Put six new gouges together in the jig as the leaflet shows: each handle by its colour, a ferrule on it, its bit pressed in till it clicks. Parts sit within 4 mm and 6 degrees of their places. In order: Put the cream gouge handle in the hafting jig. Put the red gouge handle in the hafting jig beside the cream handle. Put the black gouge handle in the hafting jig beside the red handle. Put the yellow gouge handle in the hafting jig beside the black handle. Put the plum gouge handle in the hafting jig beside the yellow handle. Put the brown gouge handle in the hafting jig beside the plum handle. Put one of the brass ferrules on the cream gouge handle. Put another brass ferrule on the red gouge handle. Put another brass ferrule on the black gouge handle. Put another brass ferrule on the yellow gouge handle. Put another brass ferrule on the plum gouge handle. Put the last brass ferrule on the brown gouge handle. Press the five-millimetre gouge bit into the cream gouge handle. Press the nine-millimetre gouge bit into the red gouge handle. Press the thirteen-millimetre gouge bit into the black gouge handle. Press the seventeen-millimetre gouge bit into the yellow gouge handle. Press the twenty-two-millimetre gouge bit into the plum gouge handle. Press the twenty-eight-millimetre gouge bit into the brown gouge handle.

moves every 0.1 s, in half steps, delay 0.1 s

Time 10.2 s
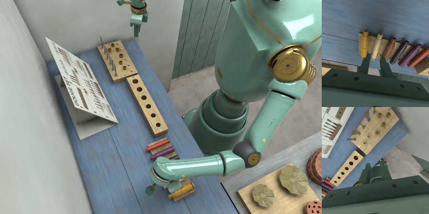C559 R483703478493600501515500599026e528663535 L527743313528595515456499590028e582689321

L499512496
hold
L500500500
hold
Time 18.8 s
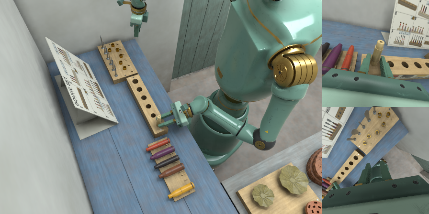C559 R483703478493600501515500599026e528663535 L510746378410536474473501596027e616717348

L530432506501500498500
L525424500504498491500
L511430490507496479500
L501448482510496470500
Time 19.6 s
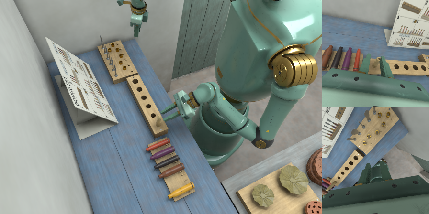C559 R483703478493600501515500599026e528663535 L514726374424561478470498595027e614718351

L490508477512496462500
L491510479512496462504
L491512479513496464500
L492514477513496464497
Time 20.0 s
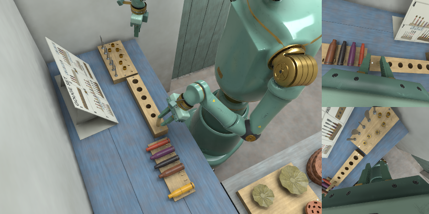C559 R483703478493600501515500599026e528663535 L512728369443581483467497594031e603720360

L492514477513496464500
L493516478512496462500
L493520478512496462500
L493526478512496464500
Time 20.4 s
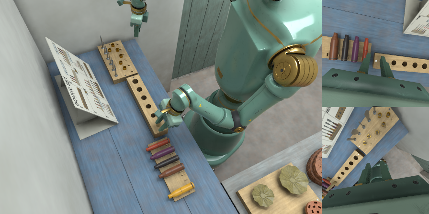C559 R483703478493600501515500599026e528663535 L511731365467594491464496593028e590718370

L493530478512496464500
L493534478512496464500
L493534480512496464500
L493534478511496466500
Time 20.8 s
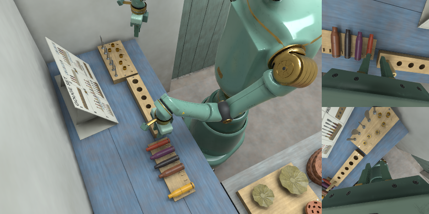C559 R483703478493600501515500599026e528663535 L509738360494600501461497592028e577712376

L492534477511496466500
L493532478511496466504
L495528480510496470500
L496522484507496479500
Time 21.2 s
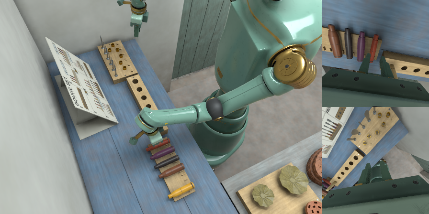C559 R483703478493600501515500599026e528663535 L508746356520597511458499591032e564703373

L497514487504498486500
L500506492502498492500
hold
L500500500500500500503
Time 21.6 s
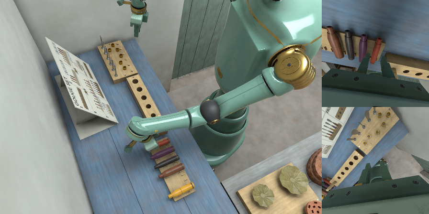C559 R483703478493600501515500599026e528663535 L507749354532593516456500590032e559697366

L500500500
L501500498499500502494
hold
L500500500500500500500
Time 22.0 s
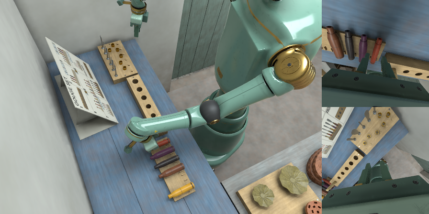C559 R483703478493600501515500599026e528663535 L507749354532594516456500590029e559697366

hold
hold
hold
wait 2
L507512504
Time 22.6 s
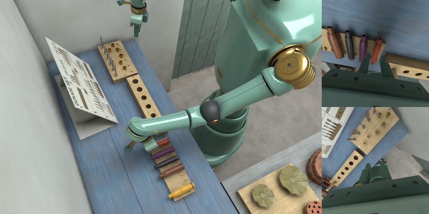C559 R483703478493600501515500599026e528663535 L507749354532594516456500590029e559697366

L513528507500502500500
L516540510
L516542508
L514538508
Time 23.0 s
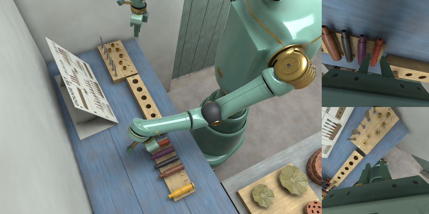C559 R483703478493600501515500599026e528663535 L509754355532594515457500590029e561699365

L511528505
hold
L502504501
L500500500
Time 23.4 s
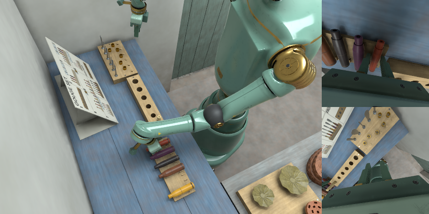C559 R483703478493600501515500599026e528663535 L511760356532594515457500590029e564701364

hold
L500498500500500500471
hold
hold
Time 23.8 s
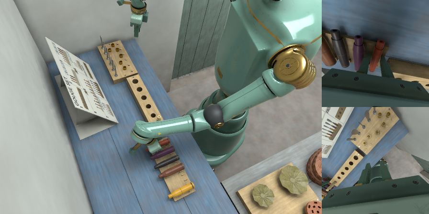C559 R483703478493600501515500599026e528663535 L511760356532594515457500590021e564701364

hold
hold
Le504500486
L499500502e506498470
Le506496460
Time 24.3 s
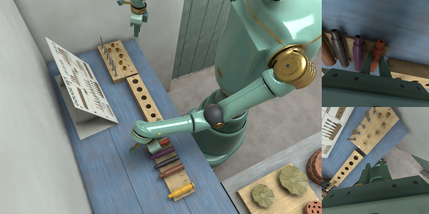C559 R483703478493600501515500599026e528663535 L511760356532594515457500590021e564701363

L500500500502500501500e505492458
Le505490458
L502500501e502486459
Le502484461
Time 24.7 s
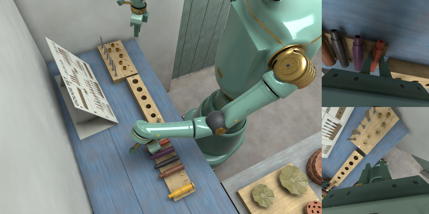C559 R483703478493600501515500599026e528663535 L511760356532594515457500590021e565700355

L502502501e499482463
Le497480464
L501494498e497480464
L502478499e502484469
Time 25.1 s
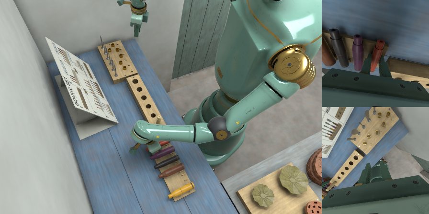C559 R483703478493600501515500599026e528663535 L511760356532594515457500590021e565696347

L499454502499500504500e510490470
L497432510496502514500
L497428518492502523500
L496432522490502529500
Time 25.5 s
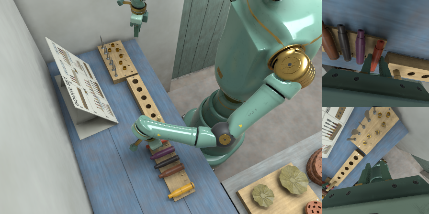C559 R483703478493600501515500599026e528663535 L511751357527595514457499591021e567694339

L495436526489504532500
L495438528489504534500
L493438527488504536500
L493436527488504536500
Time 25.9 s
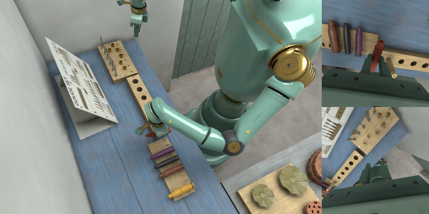C559 R483703478493600501515500599026e528663535 L510737362504600505460497592021e574694332

L493436525488504536500e510502492
L493440525489504534500
L493448525489504534500
L493458527487504536500
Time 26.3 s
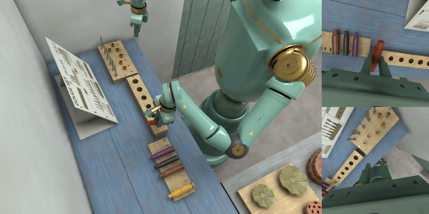C559 R483703478493600501515500599026e528663535 L508724368477597496464496593021e576694330

L495468528487504536500
L495476528488504536500
L495480528488504536500
L495482528488504536500e522530520
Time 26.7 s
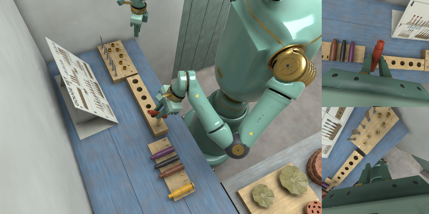C559 R483703478493600501515500599026e528663535 L507716373453587488467496594021e578696331

L495484528488504536500e522528518
L497488528488504536500e520518509
L497492528487504536500
L497498528488504536500
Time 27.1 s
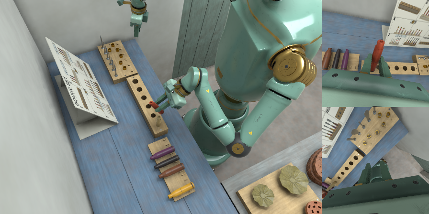C559 R483703478493600501515500599026e528663535 L506713379432571482471496596021e582701334

L497518526488504536500
L498546524488504536500
L498566522490504530500
L499574520492504523500
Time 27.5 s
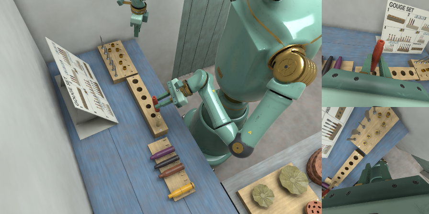C559 R483703478493600501515500599026e528663535 L505717385416549478474498597021e585703334

L500564515494504515500
L500544508497502510500
L501524502498500506500
L502510501
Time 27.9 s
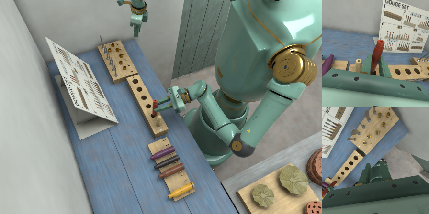C559 R483703478493600501515500599026e528663535 L505730388409536478476500597021e588705336

hold
hold
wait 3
L497504503
L494508507
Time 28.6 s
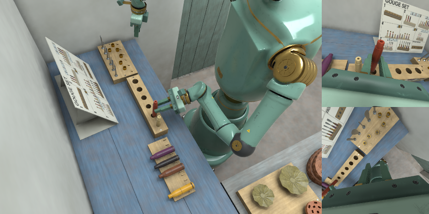C559 R483703478493600501515500599026e528663535 L505732388409535478476500597021e588706337

L493510511499500502500
L495510511
L496512507
L499512504
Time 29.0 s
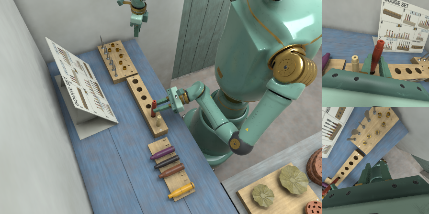C559 R483703478493600501515500599026e528663535 L504734390409535477476500597021e587707339

L499512502
L500514500
L500516500
L502518501
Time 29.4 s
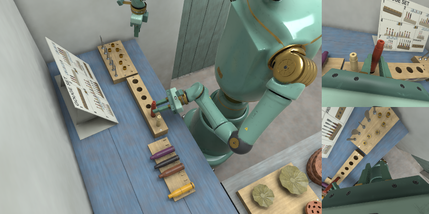C559 R483703478493600501515500599026e528663535 L503737390409535477476500597021e587707340

L502530501
L500544500
L498556499
L494498498501500498500
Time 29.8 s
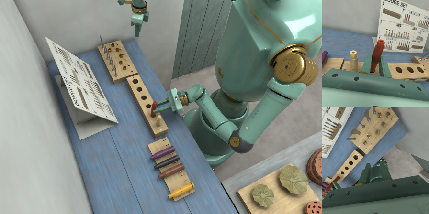C559 R484703478493600501515500599026e528663535 L504738390407530477476500597022e587708341

hold
L494486498
hold
hold
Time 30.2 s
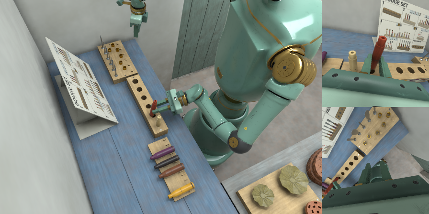C559 R482703478493600501515500599026e528663535 L503738390408530477476500597021e587708341

L501500498501500496500
L500498500502500492500
L502498501503500490500
L502498501503500490500
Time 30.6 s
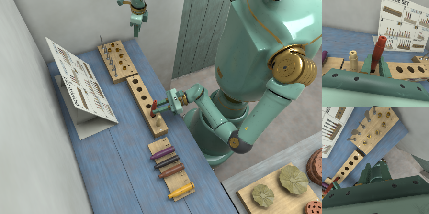C559 R483703478493600501515500599026e528663535 L503738390409534477476500597021e587708340

L502500499503500490500
L502500499502500492500
hold
L500500500501500498500
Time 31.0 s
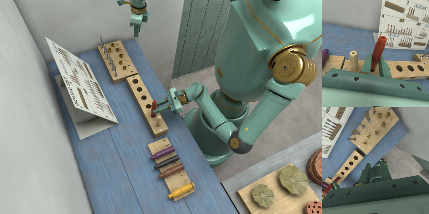C559 R483703478493600501515500599026e528663535 L504737390411540478476500597021e587707340

L499500502
hold
hold
hold
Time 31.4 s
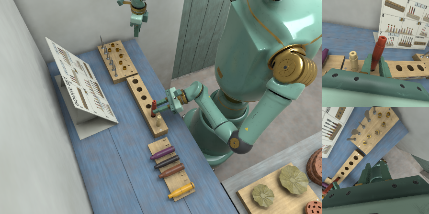C559 R483703478493600501515500599026e528663535 L503737390411541478476500597021e587707340

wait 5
L501502498
L501504498
L500506500
L500506500
L502504501
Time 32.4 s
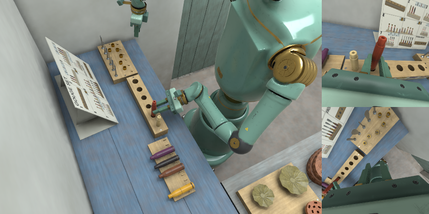C559 R483703478493600501515500599026e528663535 L503738390411541478476500597021e587707340

hold
L500500500
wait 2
L500502500
L500504500
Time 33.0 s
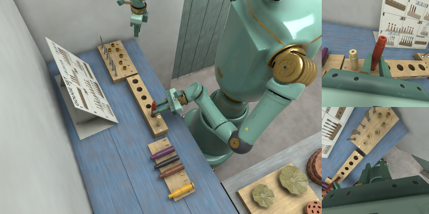C559 R483703478493600501515500599026e528663535 L503739390411541478476500597021e587707340

L499506502
L499506502
L500506500
L500508500
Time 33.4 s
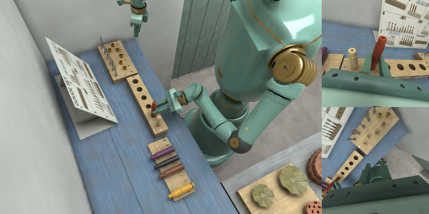C559 R483703478493600501515500599026e528663535 L503740390411541478476500597021e587708341

hold
hold
hold
L500510500499500502500
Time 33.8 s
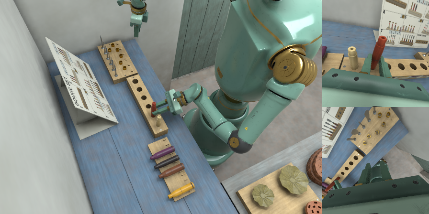C559 R483703478493600501515500599026e528663535 L503741390412541478476500597021e587708341

L500522500
L500530500
L500532500
L500526500
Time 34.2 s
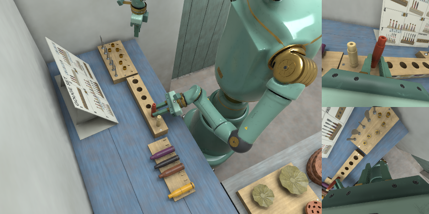C559 R483703478493600501515500599026e528663535 L503745390411540478476500597021e588708342

L500518500
L500510500
hold
hold
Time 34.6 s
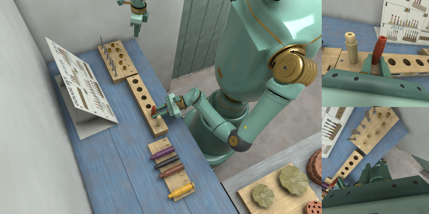C559 R483703478493600501515500599026e528663535 L503749390411540478476500597021e588709343

L500500500500500500514
L500500500500500500508
L502496501
L508484502
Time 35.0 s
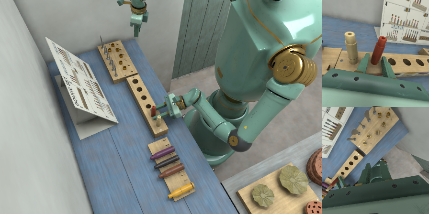C559 R483703478493600501515500599026e528663535 L503749390411540477476500597030e588709343

L514466504e503494490
L524444504
L530424504501500498500
L525414490503498488500
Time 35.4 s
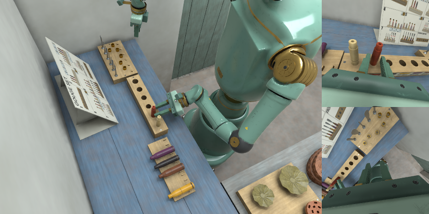C559 R483703478493600501515500599026e528663535 L506742391411540478476500597029e589708341

L515414473507496481500
L507442456509496473500
L505476450511496466500
L503494447512494464500e495478470
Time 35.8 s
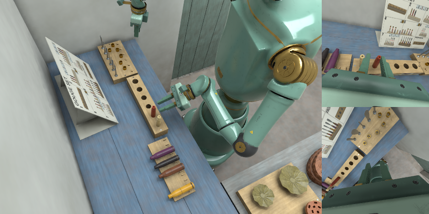C559 R483703478493600501515500599026e528663535 L510727387417552479474499597029e591706336

L503500447512494464500e493476471
L503504447512496464500e493478471
L506508446512496462500e494476474
L505512448514494462500
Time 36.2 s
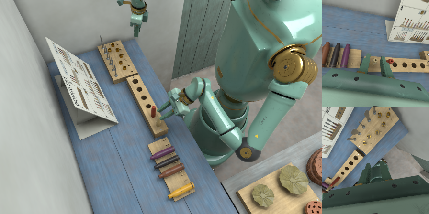C559 R483703478493600501515500599026e528663535 L511726375435574482471497596029e590701330

L505516448514494462504
L507524448514496462500
L507528448512496464500
L507532448512496464497
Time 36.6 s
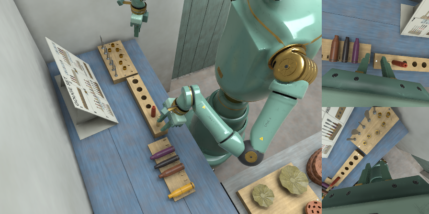C559 R483703478493600501515500599026e528663535 L512730364458590489466496594033e589696324

L507534450514496462500
L509534449514496462500
L507532448512494464500
L507530448512494464500
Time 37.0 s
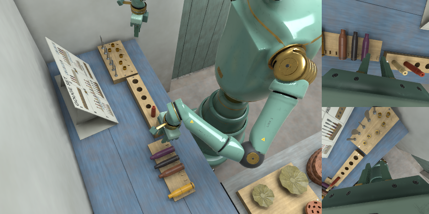C559 R483703478493600501515500599026e528663535 L514737353484599498463496593030e586692321

L509530451512496464500
L507530448512496464500
L507530450511496466504
L506526454511496468500
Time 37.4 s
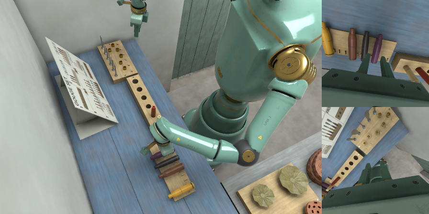C559 R483703478493600501515500599026e528663535 L516744343511599507458498591030e580689323

L506520460510496471497
L503514472505498481500
L503508482503498490500
L502504492501498496500
